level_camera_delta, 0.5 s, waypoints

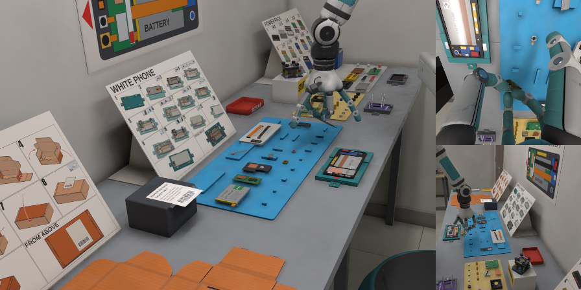R 275 490 1297, -1 100 -1, -18 1 98, 9, tips 0 -13 132, 96 -31 141, 7 11 133, -7 9 131, -96 -31 142. Base. Camera 576, -2 39 92, 100 6 0

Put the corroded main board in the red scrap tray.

R497500677501428500491t500502498i501499500m499497498r501500500l500500500 B500500500
